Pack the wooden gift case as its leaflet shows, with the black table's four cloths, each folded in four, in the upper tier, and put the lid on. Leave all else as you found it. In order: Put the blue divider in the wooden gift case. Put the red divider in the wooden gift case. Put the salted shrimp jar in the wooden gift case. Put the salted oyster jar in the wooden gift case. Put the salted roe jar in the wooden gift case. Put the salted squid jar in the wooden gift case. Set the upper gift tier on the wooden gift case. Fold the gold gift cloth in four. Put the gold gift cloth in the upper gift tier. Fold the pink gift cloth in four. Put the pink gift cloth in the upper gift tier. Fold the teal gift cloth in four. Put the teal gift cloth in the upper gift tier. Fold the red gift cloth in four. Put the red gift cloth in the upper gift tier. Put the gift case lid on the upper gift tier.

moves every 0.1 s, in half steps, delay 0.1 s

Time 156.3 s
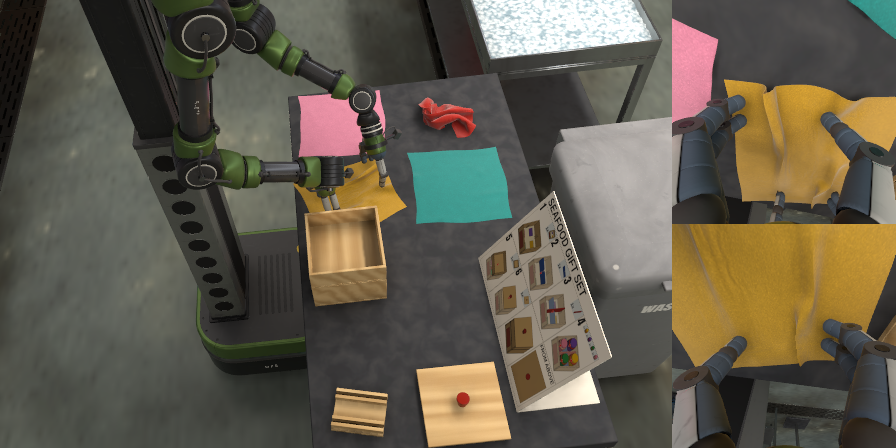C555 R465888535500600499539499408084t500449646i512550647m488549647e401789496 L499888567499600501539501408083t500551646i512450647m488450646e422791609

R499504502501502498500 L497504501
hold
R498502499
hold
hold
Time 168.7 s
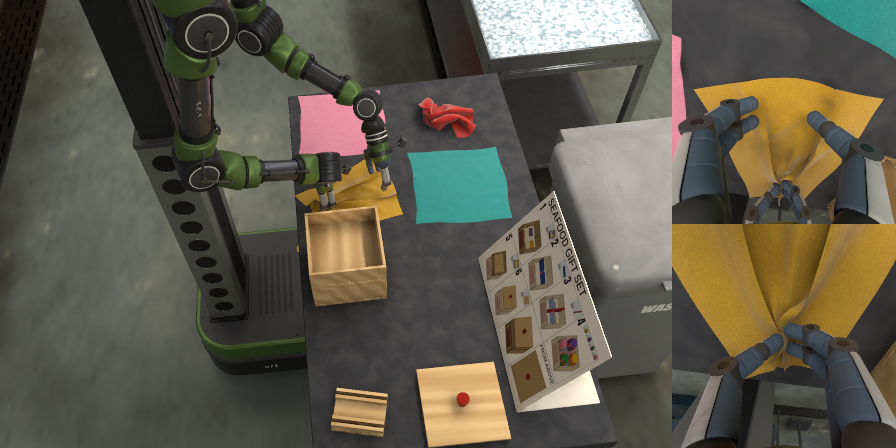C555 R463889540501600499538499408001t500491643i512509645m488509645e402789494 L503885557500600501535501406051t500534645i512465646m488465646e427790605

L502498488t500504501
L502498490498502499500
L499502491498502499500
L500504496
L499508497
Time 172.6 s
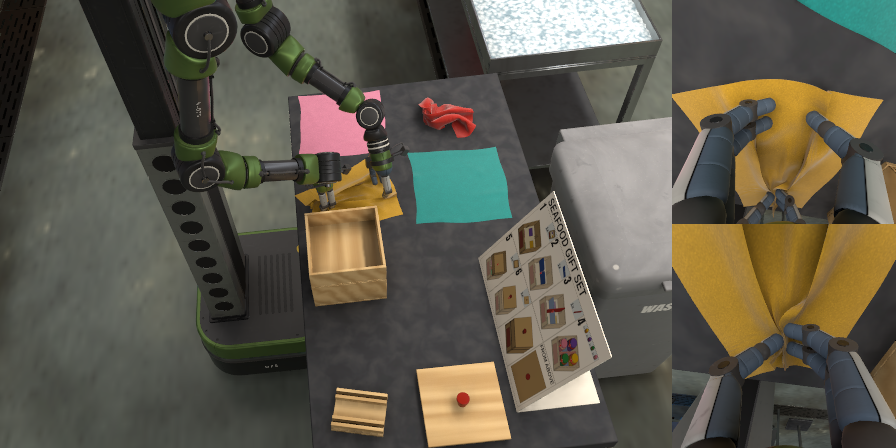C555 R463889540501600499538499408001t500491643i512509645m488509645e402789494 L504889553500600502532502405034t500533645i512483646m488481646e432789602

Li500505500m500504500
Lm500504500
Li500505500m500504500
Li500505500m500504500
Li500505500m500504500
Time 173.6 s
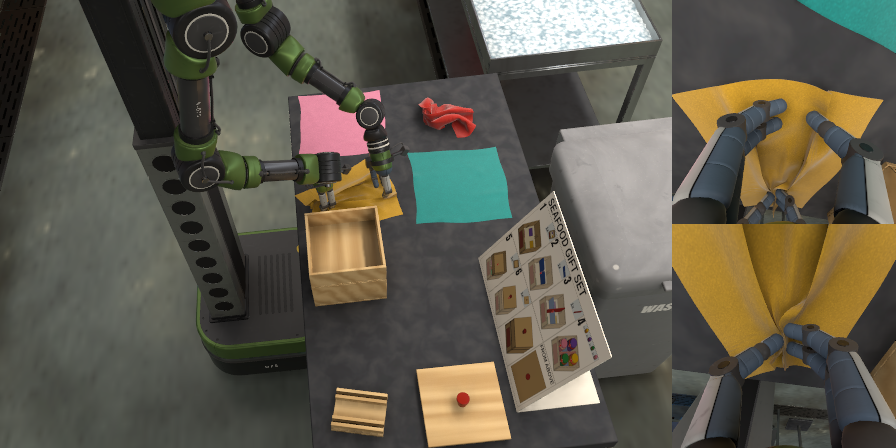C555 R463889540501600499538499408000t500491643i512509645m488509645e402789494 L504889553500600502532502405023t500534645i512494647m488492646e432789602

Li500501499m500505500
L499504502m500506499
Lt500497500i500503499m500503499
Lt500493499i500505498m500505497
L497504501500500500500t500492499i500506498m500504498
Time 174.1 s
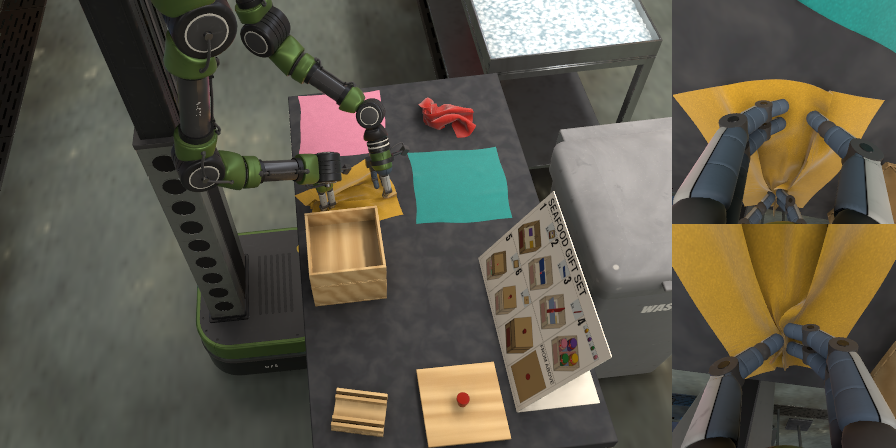C555 R463889540501600499538499408000t500491643i512509645m488509645e402789494 L504889553500600502532502405020t500534645i512497646m488497647e432789602

Lt500492499i500505498m500503498
Li500504499m500503499
Lt500495499
Lt500495499i500503500m500502500
Lm500502500
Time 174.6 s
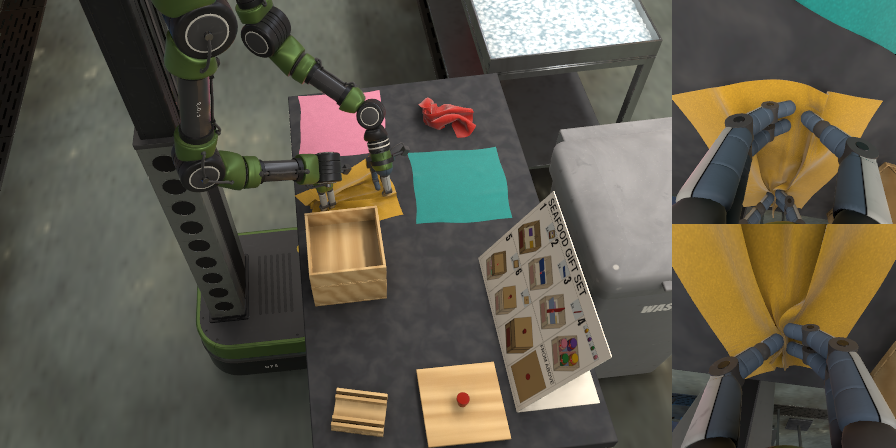C555 R463889540501600499538499408000t500491643i512509645m488509645e402789494 L504889553500600502532502405007t500527644i512504644m488502644e432789602

Lm500502500
Lt500497500m500502500
Lt500497500m500502500
Lt500497500
Lt500497500m500502500
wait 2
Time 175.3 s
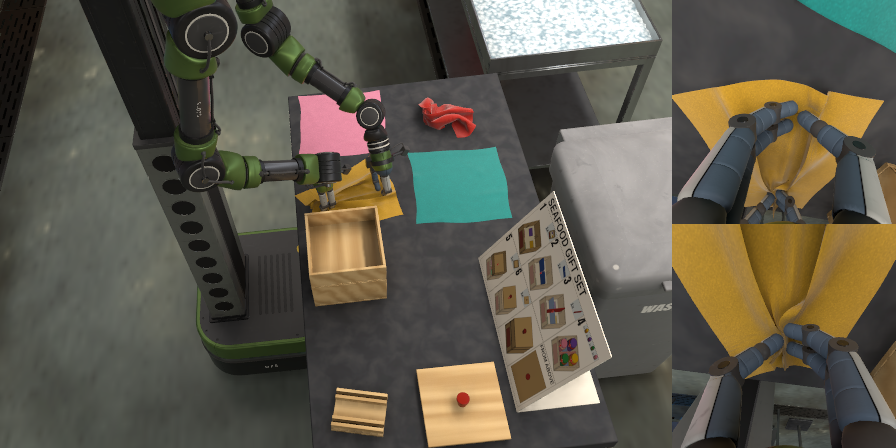C555 R463889540501600499538499408000t500491643i512509645m488509645e402789494 L504889553500600502532502405001t500524644i512506644m488504645e432789602

Lt500497499m500501499
hold
hold
hold
Lt500498500
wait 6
L497496501
L497492501
L500484494
L505480487
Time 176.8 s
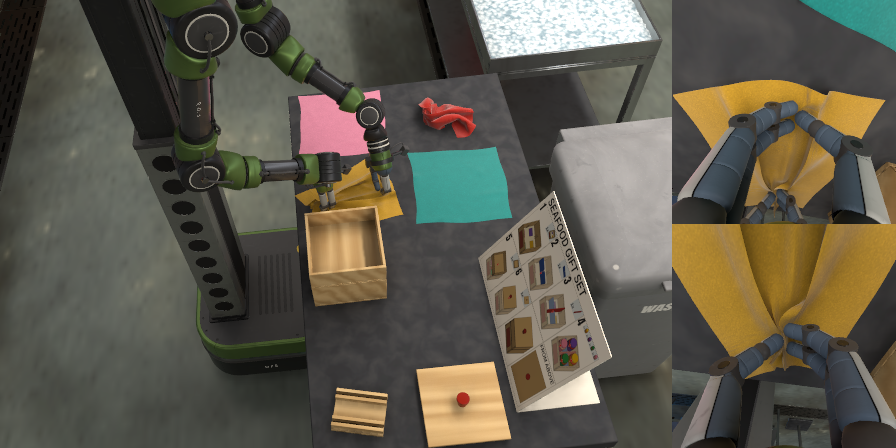C555 R463889540501600499538499408000t500491643i512509645m488509645e402789494 L504889554500600502532502405000t500521644i512506644m488506644e432789602

L509482476t500499500
L512486468
L511492464t500500502i500494503m500494503
L511494464498500499500t500499502i500490503m500490503
L508496471i500491502
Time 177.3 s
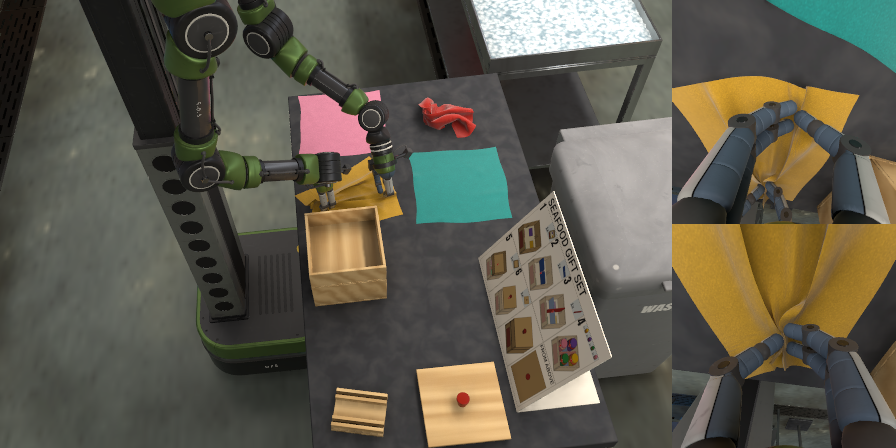C555 R463889540501600499538499408000t500491643i512509645m488509645e402789494 L506886548500600502532502405000t500520645i512503645m488503645e434788600

L506496479t500496501
Lt500495500
Lt500495500
Lt500494500
Lt500495500
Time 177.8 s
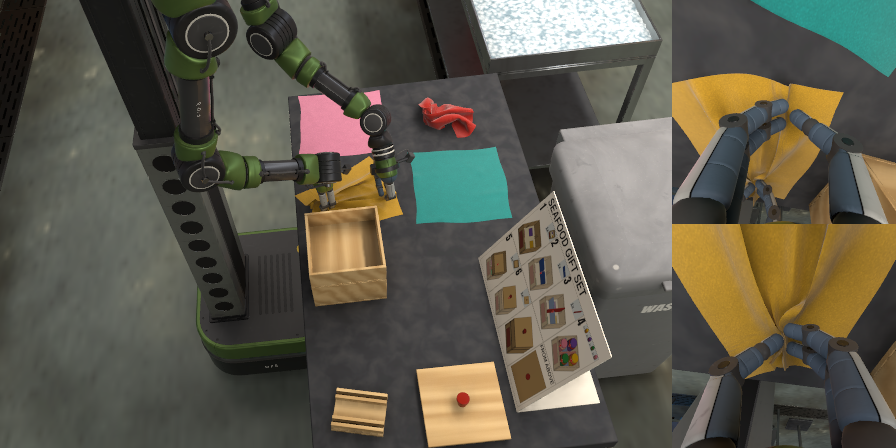C555 R463889540501600499538499408000t500491643i512509645m488509645e402789494 L507886544500600502532502405001t500514646i512496647m488496647e436787598

Lt500495500
Lt500495500
Lt500492497i500497500m500497500
Lt500492497
Lt500493497i500494502m500494502
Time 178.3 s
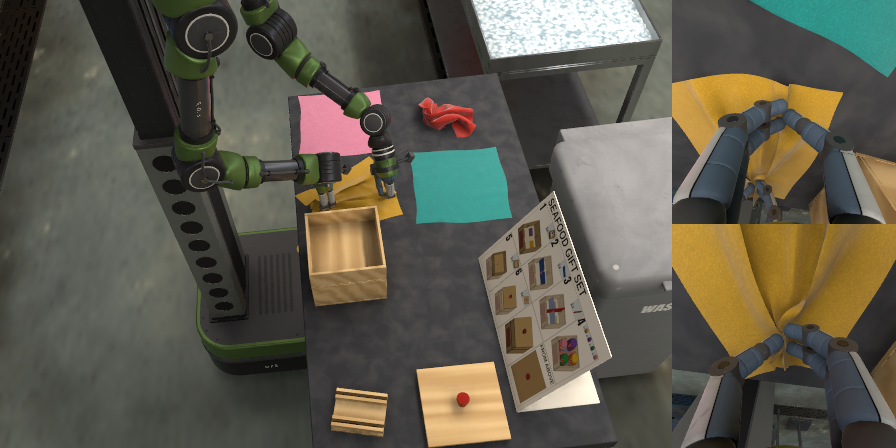C555 R463889540501600499538499408000t500491643i512509645m488509645e402789494 L507886544500600501532501405000t500507645i512496647m488495647e436787598

Lt500495497i500494502m500494502
Li500494502m500494502
Lt500498498i500494502m500494502
Li500494502m500494502
Li500494502m500494502
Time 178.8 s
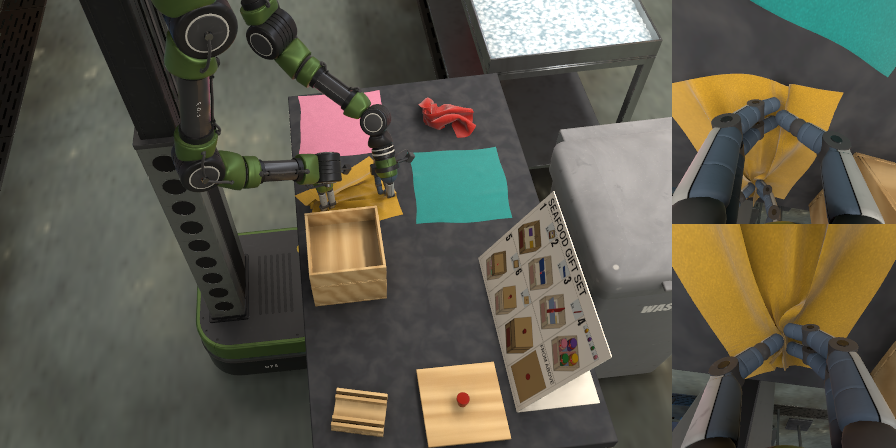C555 R463889540501600499538499408000t500491643i512509645m488509645e402789494 L507886544500600501532501405000t500499641i512486649m488486650e436787598

Li500494502m500494502
Li500494502m500494502
Li500493501m500493501
Li500493501m500493501
Li500493501m500493501
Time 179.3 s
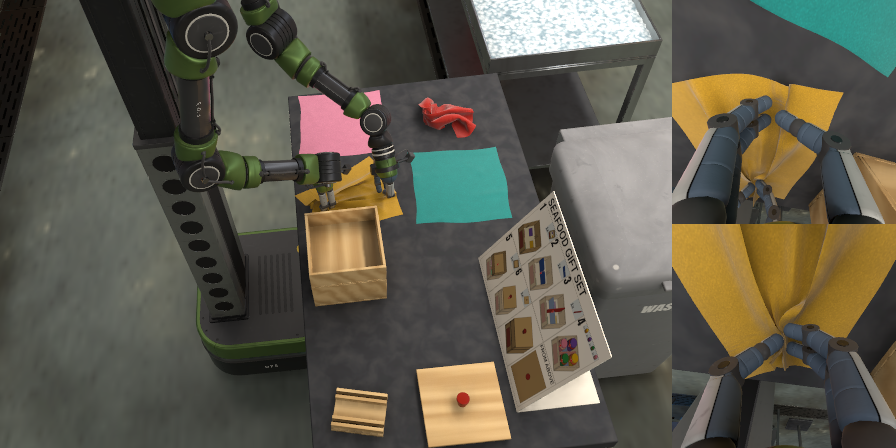C555 R463889540501600499538499408000t500491643i512509645m488509645e402789494 L507886544500600501532501405004t500499641i512478652m488478652e436787598

Li500493501m500493501
Li500493501m500493501
Li500493501m500493501
Li500493501m500493501
Li500493500m500493500
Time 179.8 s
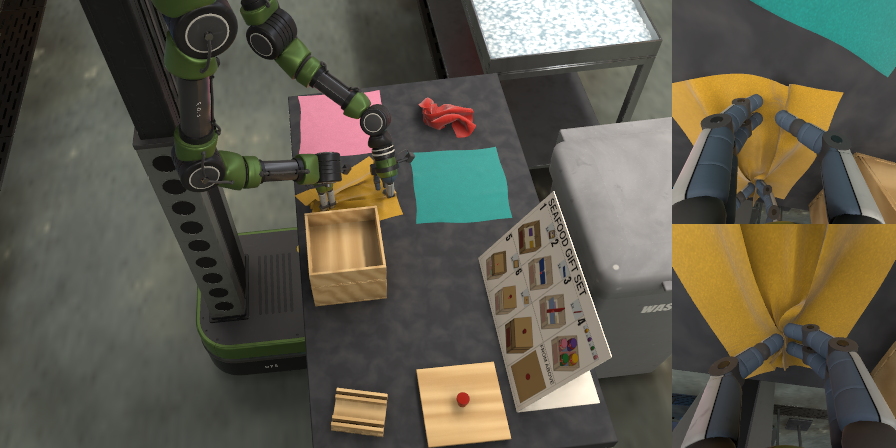C555 R463889540501600499538499408000t500491643i512509645m488509645e402789494 L507886544500600501532501405015t500499641i512467654m488467654e436787598

Li500493500m500493500
Li500493500m500493500
Li500493500m500493500
Li500493500m500493500
Li500493500m500493500
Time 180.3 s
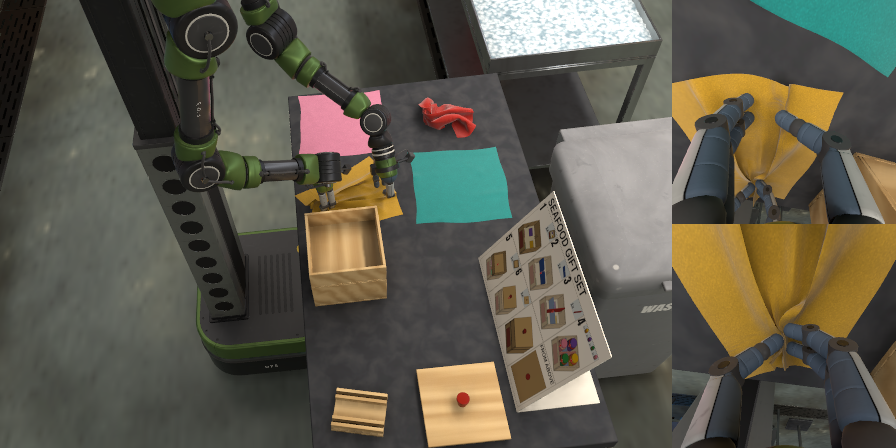C555 R463889540501600499538499408000t500491643i512509645m488509645e402789494 L507886544500600501532501405025t500499641i512457654m488456654e436787598

Li500493499m500493499
Li500493499m500493499
Li500493499m500493499
Li500493499m500493499
Li500493499m500493499
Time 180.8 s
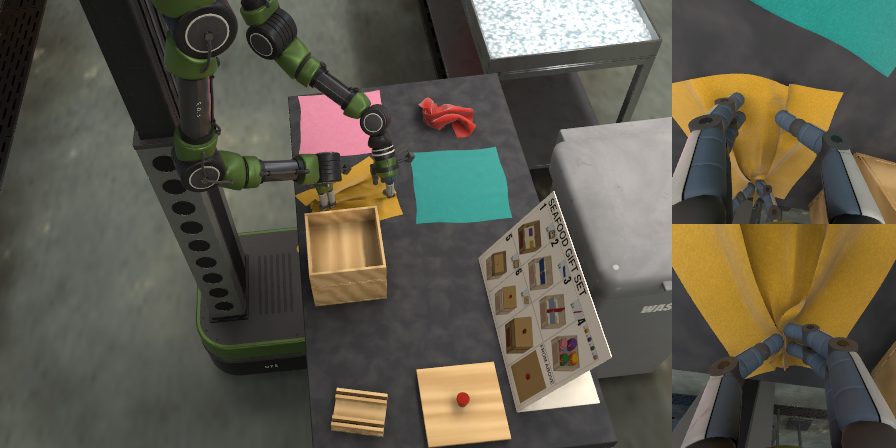C555 R463889540501600499538499408000t500491643i512509645m488509645e402789494 L507886544500600501532501405036t500499641i512446653m488446653e436787598

Li500493499m500494499
Li500494499m500495499
Li500496499m500496499
Lm500497499
Li500498499m500497499
Li500498499
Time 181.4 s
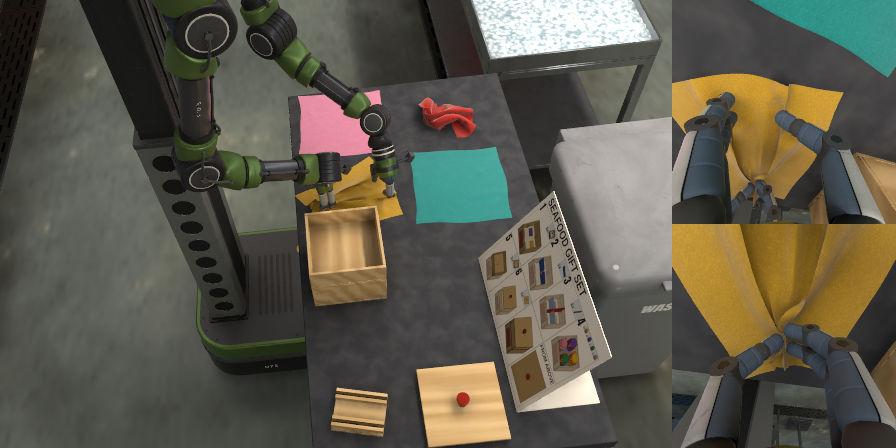C555 R463889540501600499538499408000t500491643i512509645m488509645e402789494 L507886544500600501532501405045t500499641i512437651m488437651e436787598

Lt500505503i500498499m500498499
Lt500508504i500498499m500498499
Lt500508504i500498499m500498499
Lt500506503i500498499m500498499
Li500498499m500498499
Li500498499m500498499
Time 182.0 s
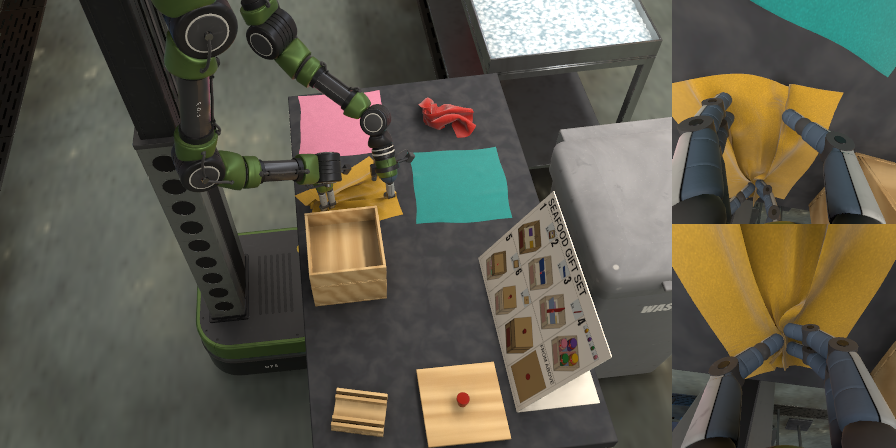C555 R463889540501600499538499408000t500491643i512509645m488509645e402789494 L507886544500600501532501405055t500507645i512435650m488435650e436787598

Li500498499m500498499
Li500498499m500498499
Li500498499m500498499
Li500498499m500498499
Li500498499m500498499
Lm500498499
Lm500499499
hold
Li500498499m500498499
Li500501500m500503501
Lm500503501
Li500503501
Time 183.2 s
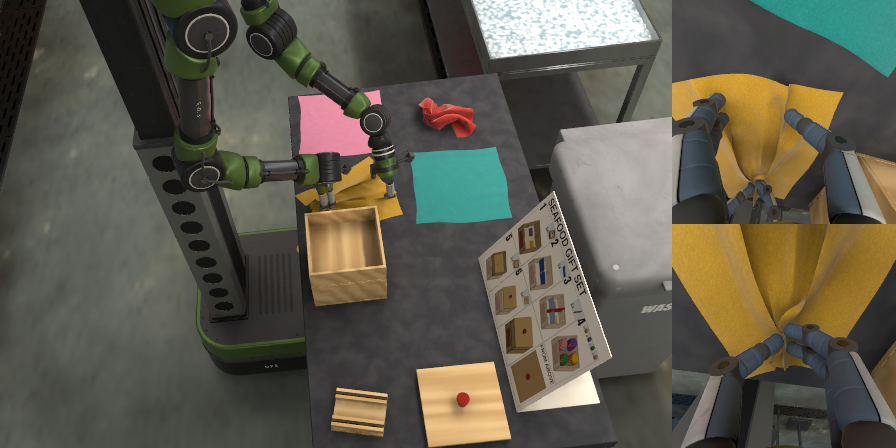C555 R463889540501600499538499408000t500491643i512509645m488509645e402789494 L507886544500600501532501405061t500509646i512430647m488430648e436787598

Lm500502500
hold
Lm500501500
Li500501500m500502500
hold
Lm500502500
Li500501500m500502500
Lm500502500
Li500501500m500503500
Li500501500
Li500504500m500506500
L497500503502500501500i500504500
L496500505504500501500i500504500m500505500
L495502509509500503500i500505500m500505500
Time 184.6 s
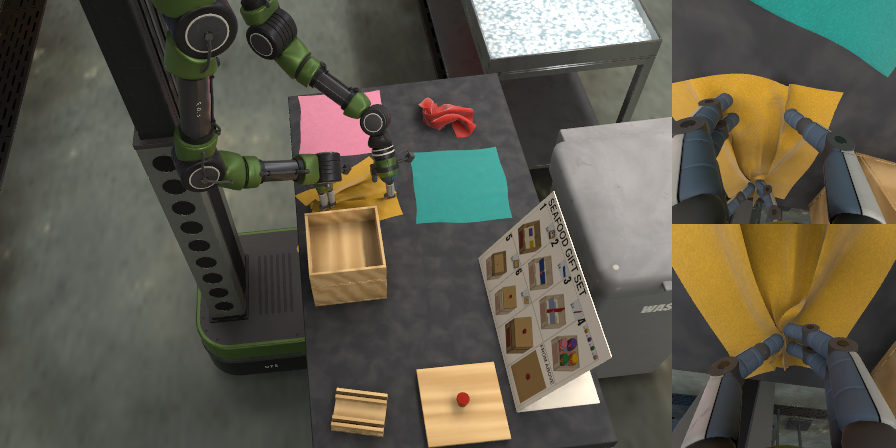C555 R463889540501600499538499408000t500491643i512509645m488509645e402789494 L507886544500600502532502405052t500509646i512437648m488442648e436787598

L495504513513500505500i500505500m500505500
L494506517517500506500i500505500m500505499
L491506520519500507500i500505500m500504499
L491506518517498506500i500505500m500504499
L495506513511498504500i500504499m500503499
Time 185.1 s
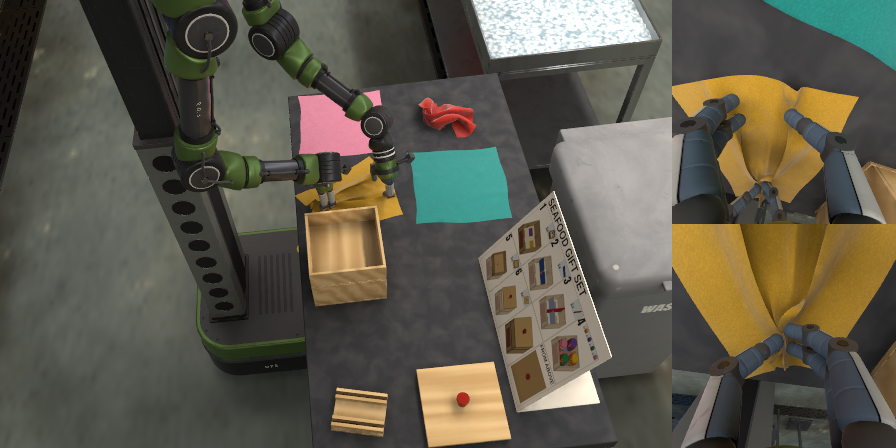C555 R463889540501600499538499408000t500491643i512509645m488509645e402789494 L506887547496599511532512406045t500509646i512444648m488449647e438786596

L497508508i500504499
L497510503i500504499
L497508501502500501500i500504499
hold
L497502501
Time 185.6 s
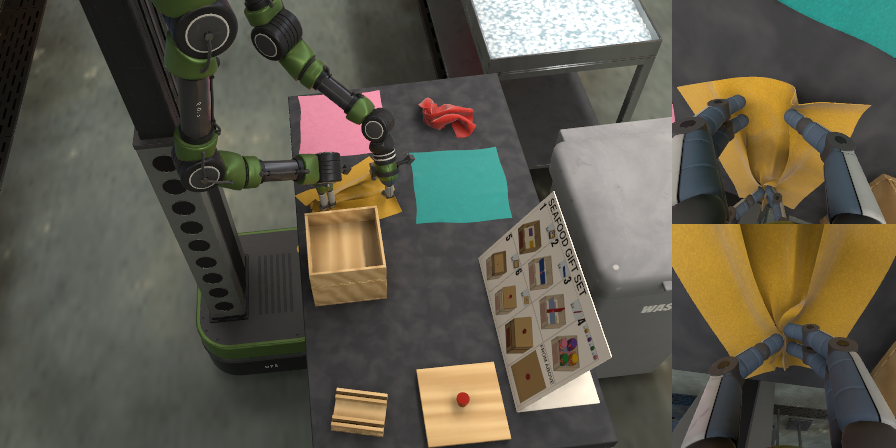C555 R463889540501600499538499408000t500491643i512509645m488509645e402789494 L505889549494599516533517407039t500509646i512451647m488453647e440785595

L497502501
Lt500501500
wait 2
Li500489500m500490500
Li500493501m500493501
Li500494501m500494501
